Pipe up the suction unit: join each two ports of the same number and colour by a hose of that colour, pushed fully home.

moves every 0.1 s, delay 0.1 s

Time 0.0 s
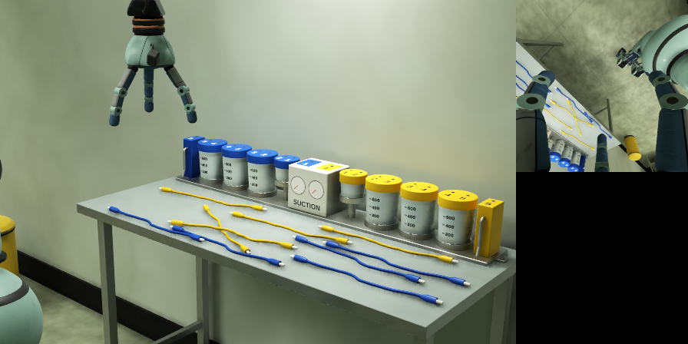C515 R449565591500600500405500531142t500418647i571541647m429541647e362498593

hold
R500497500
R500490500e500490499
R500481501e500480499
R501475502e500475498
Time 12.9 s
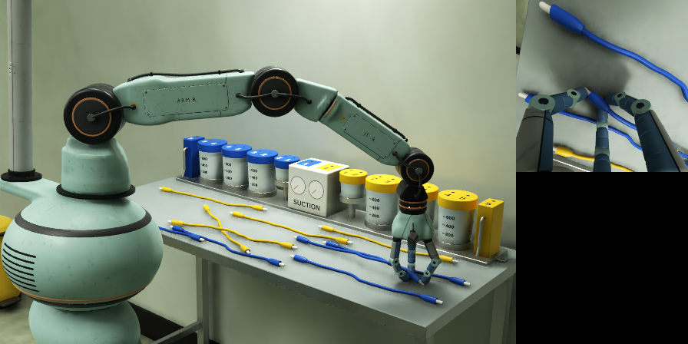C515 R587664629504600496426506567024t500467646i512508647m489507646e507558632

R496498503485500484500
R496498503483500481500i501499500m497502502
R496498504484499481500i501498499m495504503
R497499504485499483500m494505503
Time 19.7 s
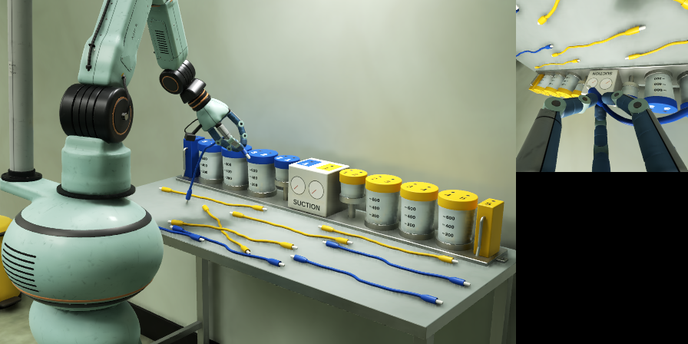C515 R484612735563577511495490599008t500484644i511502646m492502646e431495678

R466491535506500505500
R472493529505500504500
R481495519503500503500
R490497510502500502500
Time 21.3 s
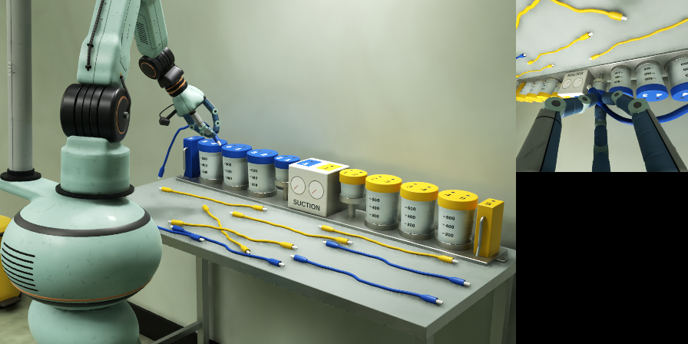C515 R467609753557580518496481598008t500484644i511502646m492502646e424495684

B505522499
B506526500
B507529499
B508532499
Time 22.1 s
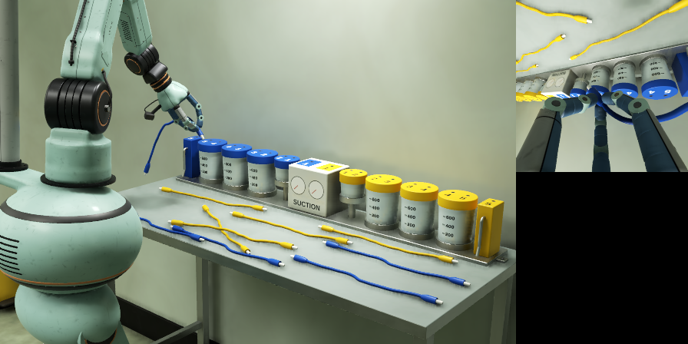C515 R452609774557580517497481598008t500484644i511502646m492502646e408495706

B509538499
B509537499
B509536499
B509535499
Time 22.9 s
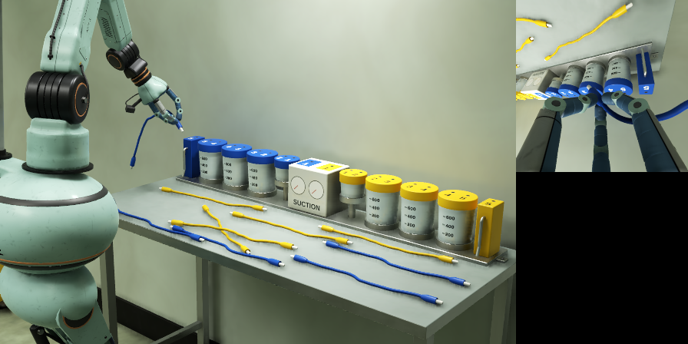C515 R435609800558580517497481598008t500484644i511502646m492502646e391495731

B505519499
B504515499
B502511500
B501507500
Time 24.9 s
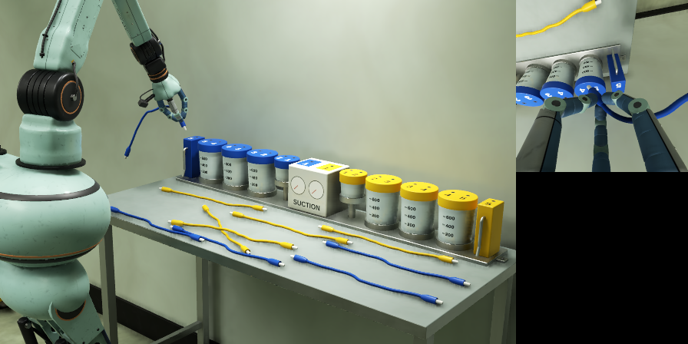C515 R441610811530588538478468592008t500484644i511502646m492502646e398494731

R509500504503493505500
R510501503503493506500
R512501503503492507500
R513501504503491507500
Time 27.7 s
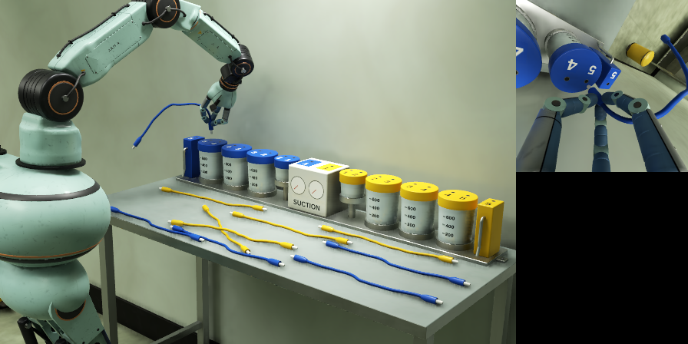C515 R463615824461580546442440555008t500484644i511502646m492502646e432524741

R499503501499500501500
R499506501498500501500
R500508502497500501500
R500508502498500501500
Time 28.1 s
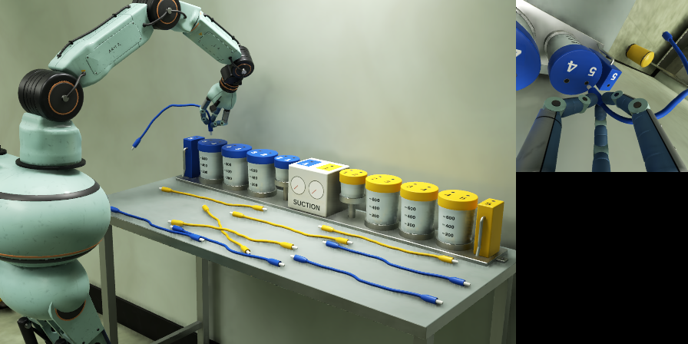C515 R462617825460581544442441556008t500484644i511502646m492502646e432526743

R500507503499500501500
R499505505
R499506506
R500505505
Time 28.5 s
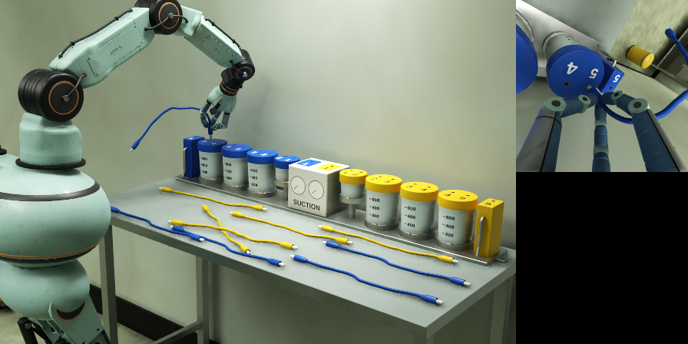C515 R462619827460581543443441557008t500484644i511502646m492502646e433529744

R500504505
R499504504
hold
R500501501
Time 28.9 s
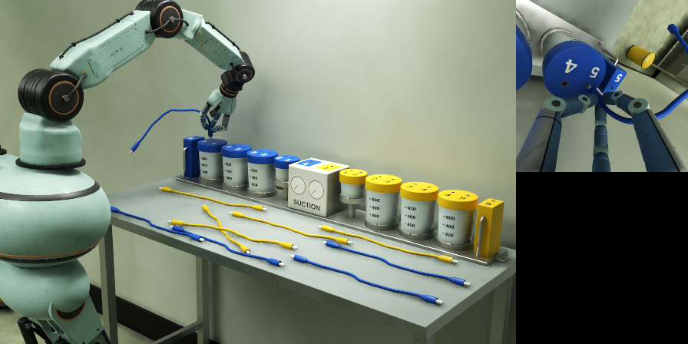C515 R462621828460581543443441557008t500484644i511502646m492502646e433531745

hold
hold
hold
hold
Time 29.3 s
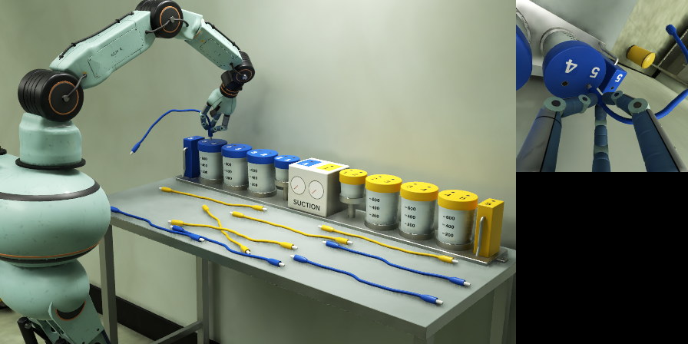C515 R462621828460581543443441557008t500484644i511502646m492502646e433531746

hold
hold
hold
hold
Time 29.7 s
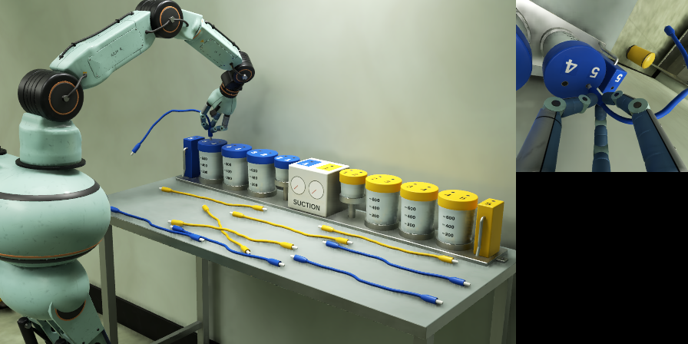C515 R462621828460581543443441557008t500484644i511502646m492502646e433531746

hold
hold
hold
hold
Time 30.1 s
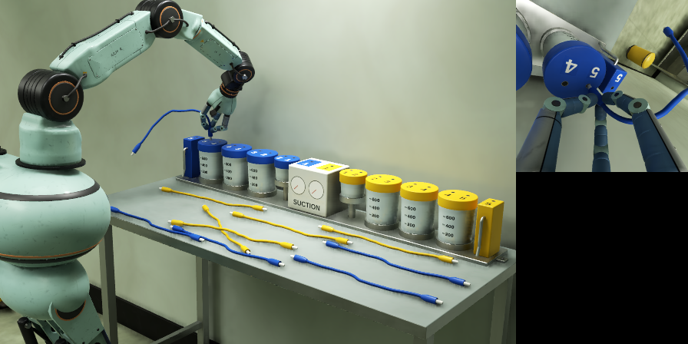C515 R462621828460581543443441557008t500484644i511502646m492502646e433531746

R500502500
R500503500
R501504499501500503500
R502504499502500506500
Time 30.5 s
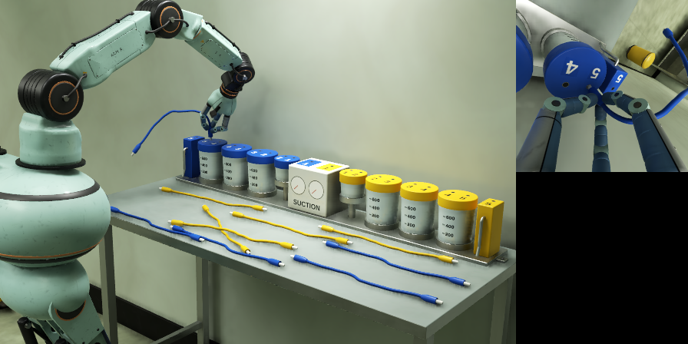C515 R462621828459580543444440557008t500484644i511502646m492502646e434532745

R503504499502500507500
R503503500502500506500
R502503500501500504500
hold
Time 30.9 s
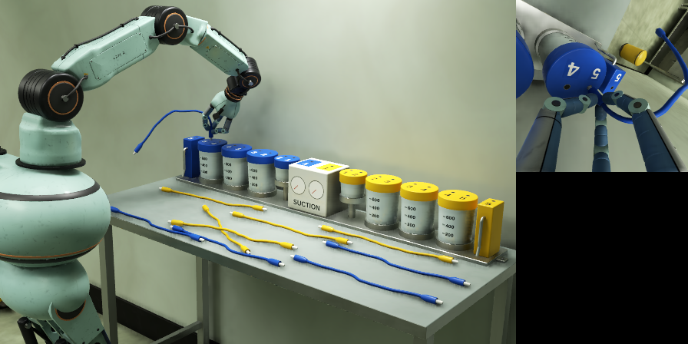C515 R463622827452576545448435555008t500484643i511502646m492503646e437536745

hold
hold
hold
hold
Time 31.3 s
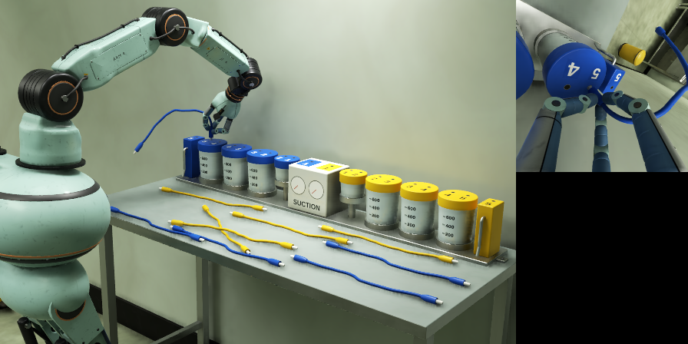C515 R463622827452575545449434555008t500484643i511502646m492503646e437536745

hold
R499504500t500524485i462482465m537481464
R499507500t500526484i461481463m538480462
R500510501t500526483i460481462m538480461
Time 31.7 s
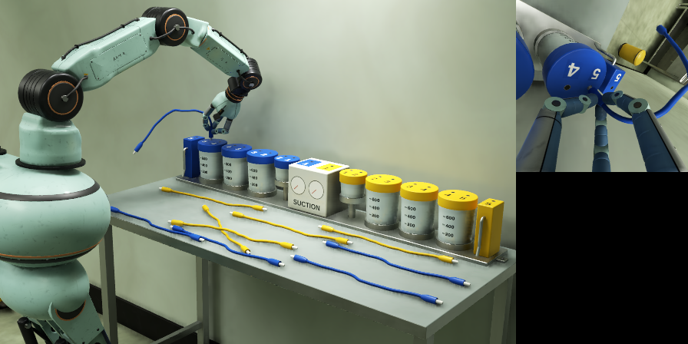C515 R463622827452575545449434555007t500485643i511503646m492503646e437536745

R500510501
R499511501
R499513501t500524485i461480463m538479462
R499513501
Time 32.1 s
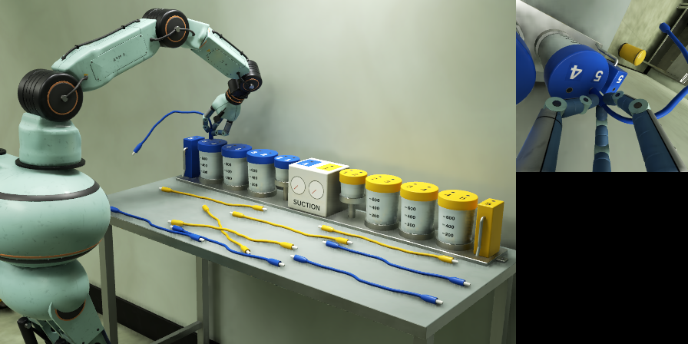C515 R463624827452575546449434555007t500487642i511504646m492504646e438537745

R499514501
R499512501
R499513501t500521486i461479463m538478462
R499515502t500520487i462479464m537478463
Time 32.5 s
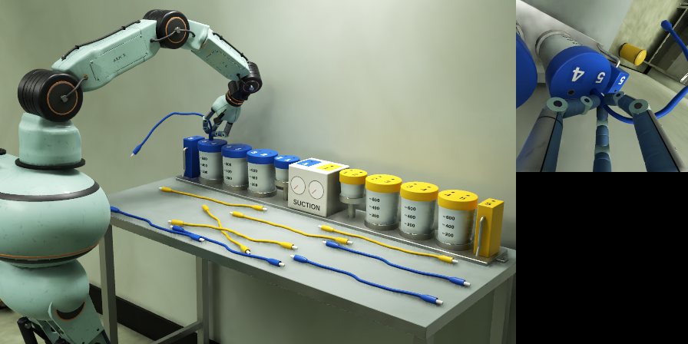C515 R463625827452575546449434555006t500488642i511505646m492506646e438538746

R499515502
Rt500519488i463478465m537477464
hold
Ri462478464m537477463
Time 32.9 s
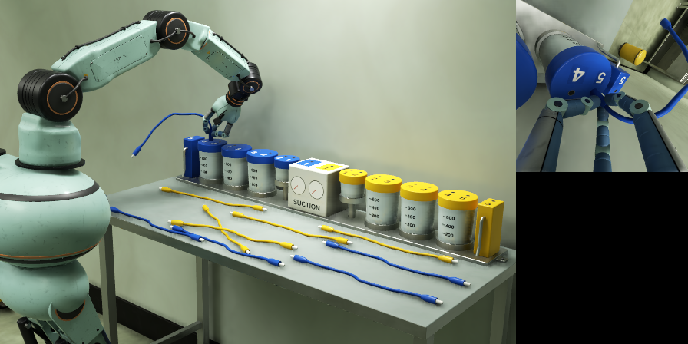C515 R463625827452575546449434555007t500489641i511506646m492507646e438539746

hold
hold
hold
hold
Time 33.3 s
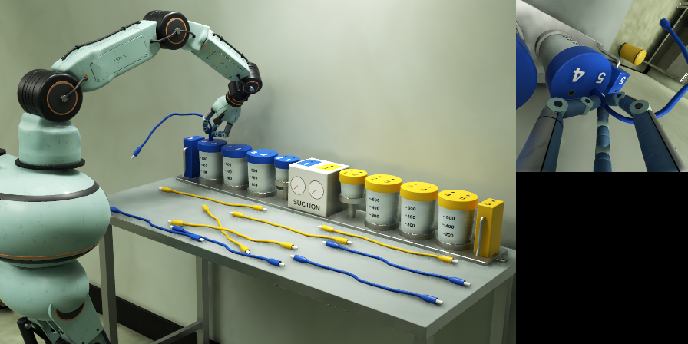C515 R463625827452575546449434555007t500489641i510507646m492507646e438539746

R499513501
R499506501t500515491i466480470m533479469
R499499501t500502499i484490488m514490488
R499499501t500489504i506504498m492503498
R499499501t500485505i513509500m485509500
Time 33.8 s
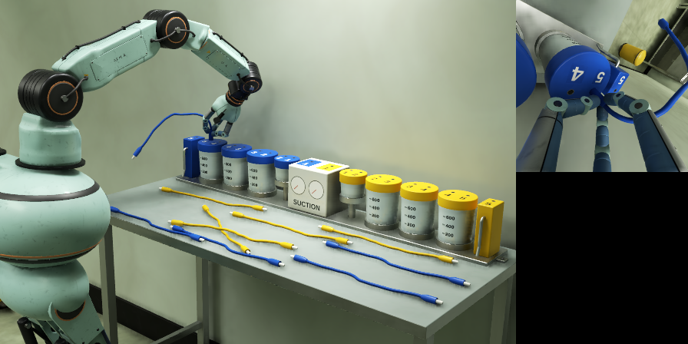C515 R463624827452575545449434555008t500487642i511505646m491505646e437538745

R500493500t500484505i514510501m483510501
R500485499m488507502
R496478498499500499500t500498501i504503501m496503501
R488474497498500498500t500501500i500500501
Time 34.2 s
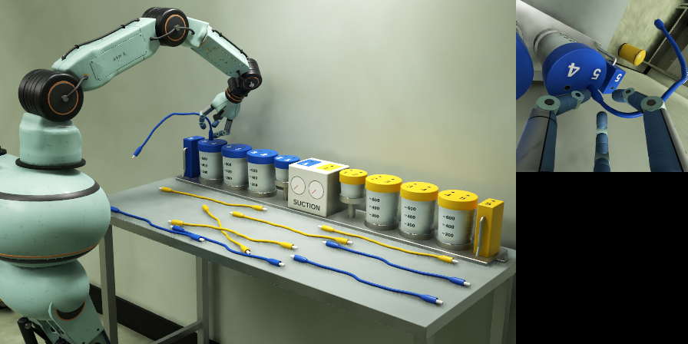C515 R463620827452576545449435556041t500471647i524514646m476514646e436533744

R474472497495499497500i499499500m501500500
R462473496493499495500m501499500
R456474495492500493500
R455476494491500493500
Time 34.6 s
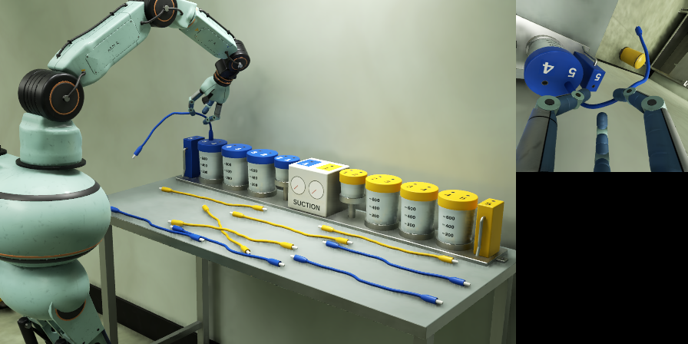C515 R450608826457582539445442560039t500472647i524513647m476514647e424516742

R453481494489499492500
R452487495487499491500
R453492496486500490500
R453498495486500489500
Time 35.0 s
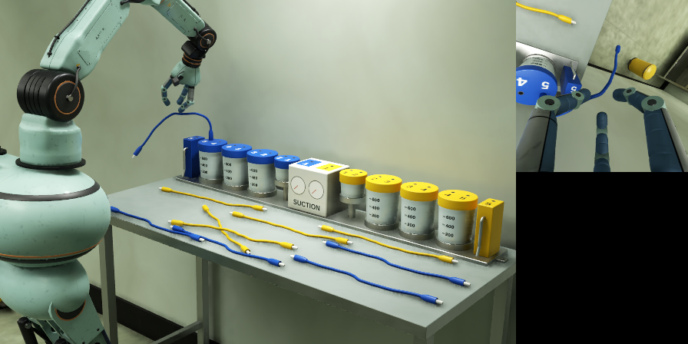C515 R430601823468592524438461568039t500472647i524513647m476513647e408505741

R455508493487499489500
R457518491487499490500
R465530491489500492500
R472538491491500493500
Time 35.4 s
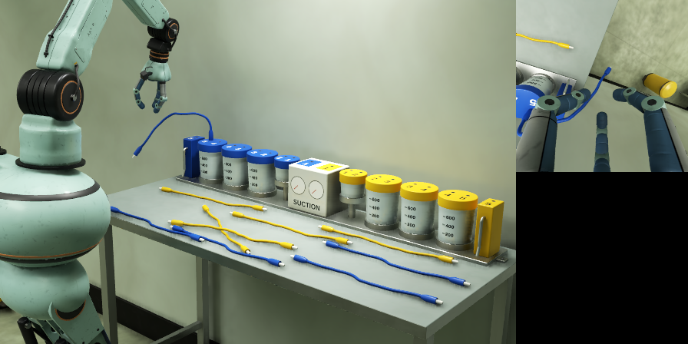C515 R411606820484599505434485573039t500472647i524513647m477513647e397503745

R481532492494500495500
R487524493496500497500
R493513496498500499500
hold
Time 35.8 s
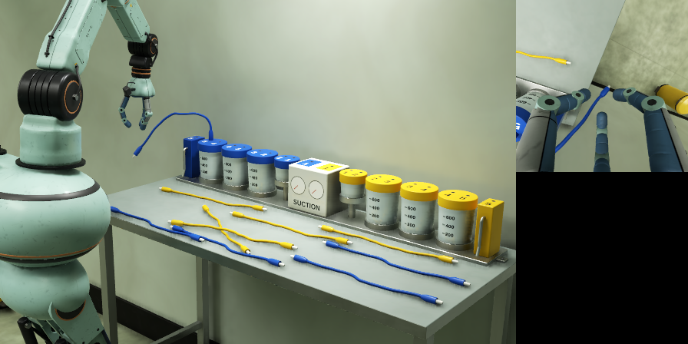C515 R404619816490599497433496574039t500472647i524513647m477513647e394507749

hold
hold
hold
R499508505500503501500
R499517510500506503500
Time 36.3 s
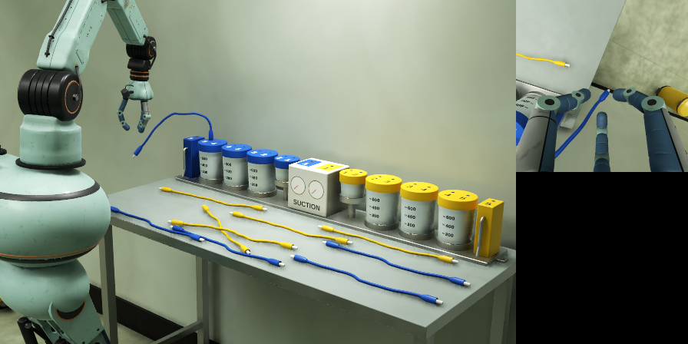C515 R403620816490599497434496575039t500472647i524513647m477513647e394508750

R499523513501508504500
R499526514501508504500
R500528511501506503500
R502529509501505502500
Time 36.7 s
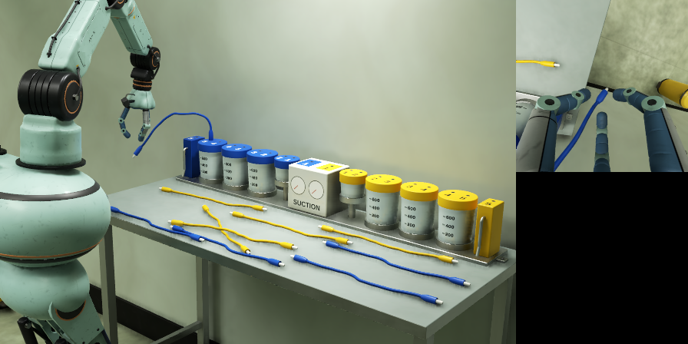C515 R403630822484599498443492582039t500472647i524513647m477513647e397516757

R503524506
R502516502
R501508500
R501503500
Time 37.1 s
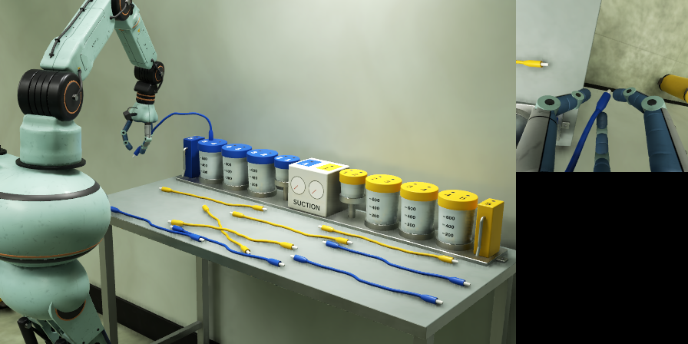C515 R404639824483598500446491583039t500472647i524513647m477513647e398521760

hold
R500500500
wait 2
R500501502500501500500t500513500i490494500m511494500
R501501504500503500500
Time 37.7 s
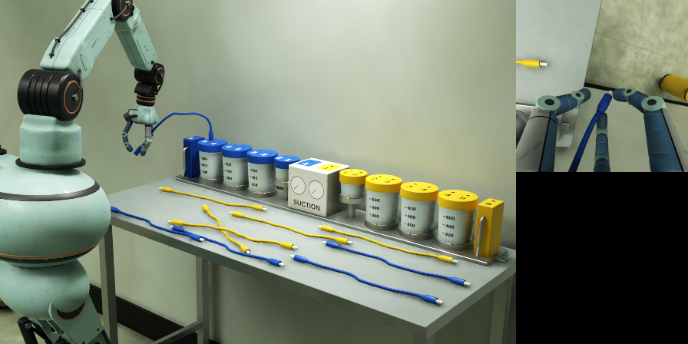C515 R404640824483599500446491584035t500475647i522513647m478513647e398521760

Rt500513500i489494500m511494500
R500500501i495497499
Rt500505500i495497500m505497500
R500500500500500502500t500508496i490494495m510494494
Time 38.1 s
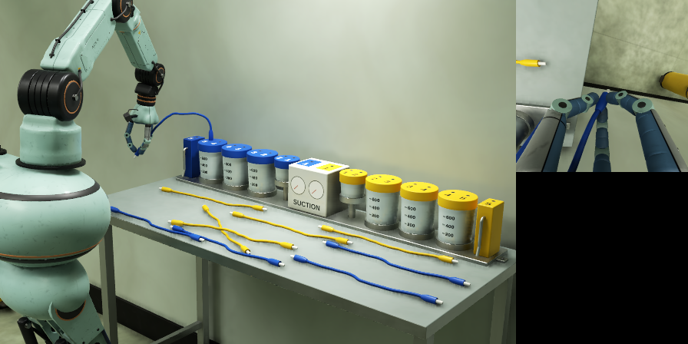C515 R404640825483599500448491585014t500486648i514508647m487508648e398522760

R501501500499500507500t500522487i474485481m526484480
R502501500499500511500t500528480i467481471m534480470
R501501500500500508500t500523484i472484477m528483476
Rt500522486i473485479m527483478
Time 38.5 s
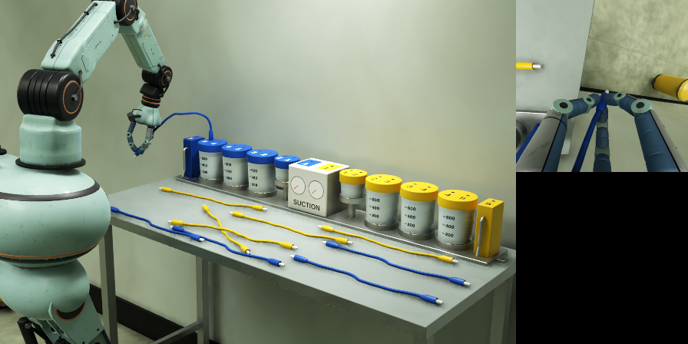C515 R404640825472596500449485585009t500489646i511506646m489507646e402525761

Rt500523484i471484476m529482475
Rt500527481i467481470m533479469
Rt500528480i466481469m534479468
Rt500529479i465480467m535478466
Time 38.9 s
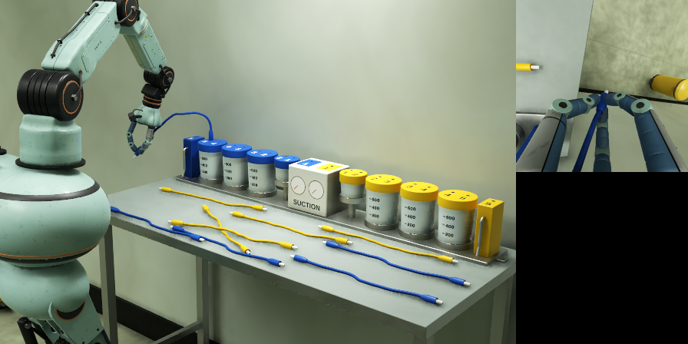C515 R404640825472596500449485585008t500489646i511506646m489507646e402525761

hold
Rm535478465
R502498500t500529479
R508487501500499496500
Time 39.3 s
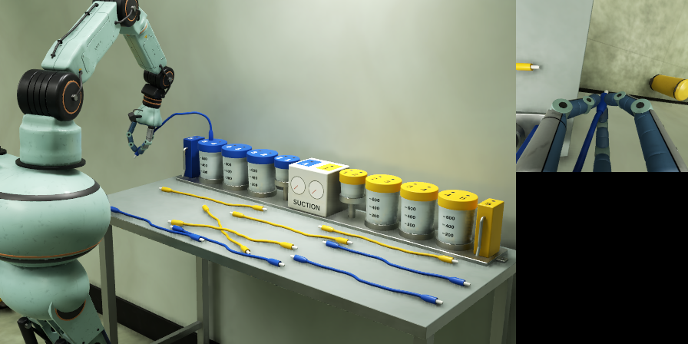C515 R404640825472596500449485585008t500489646i511506646m489507646e402524761

R515475501501499491500i464480466m536478465
R522464501501499487500
R528461501501498485500
R534464503501498483500
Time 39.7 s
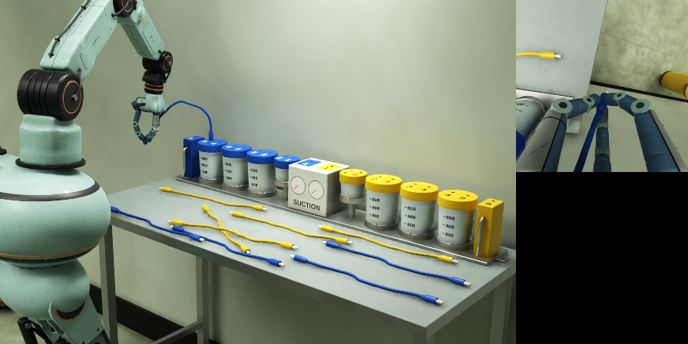C515 R414626826489599501445493584008t500489646i511506646m490507646e400516755

R539470504502498482500
R544476506502498481500
R546484509501498482500
R544495518501498485500
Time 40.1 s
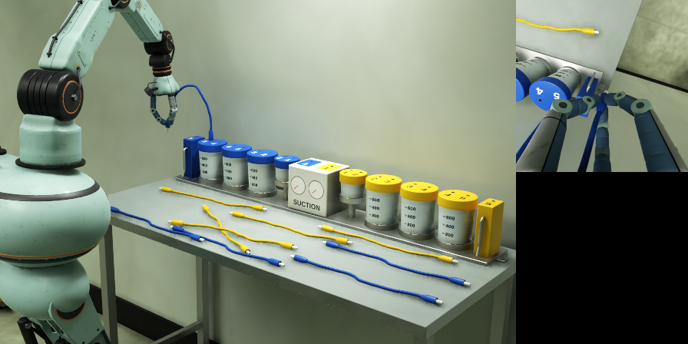C515 R433615828516599503443506582008t500489645i511506646m490507646e400513753

R540505525501498488500
R532509523501499491500m535477464
R522508518501500494500
R511505510
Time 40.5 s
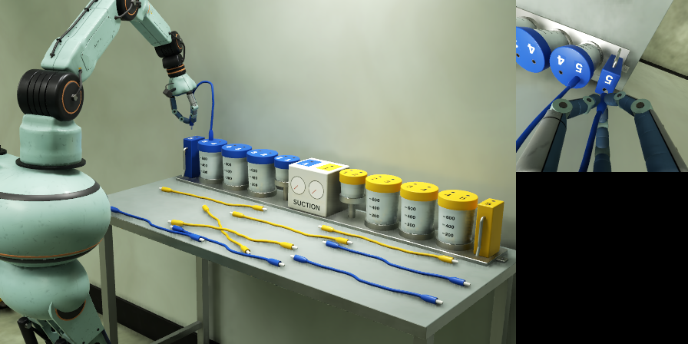C515 R448617837528596504443513581008t500489645i511506646m489507646e404523759

R504502503
hold
hold
Rt500530478i463480465
hold
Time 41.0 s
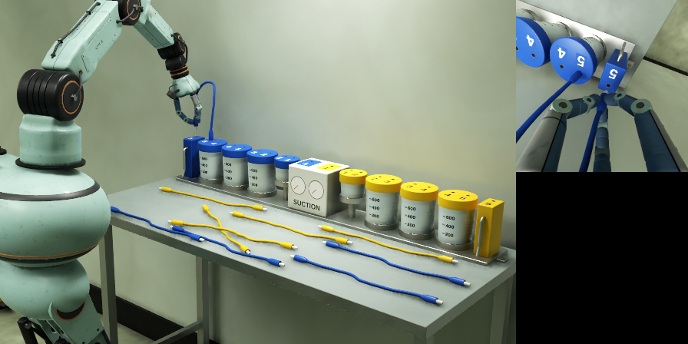C515 R449618838529596505443513581008t500489645i511506646m489507646e404524760

hold
R499503498
R498506497500499501500
R498506497
R499506497501500502500
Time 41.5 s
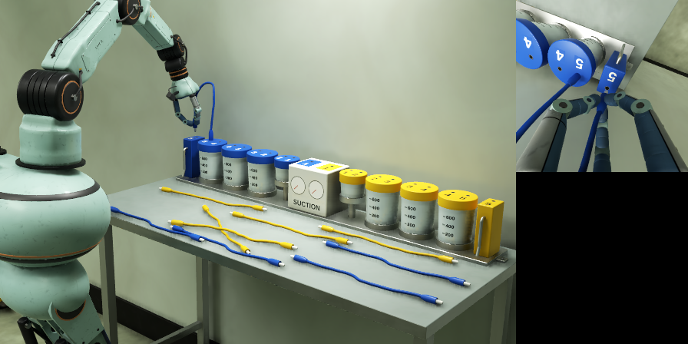C515 R448619837529596505442513581008t500489645i511506646m489507646e404523759

R501507499
R503507502
R503506504
R503505504
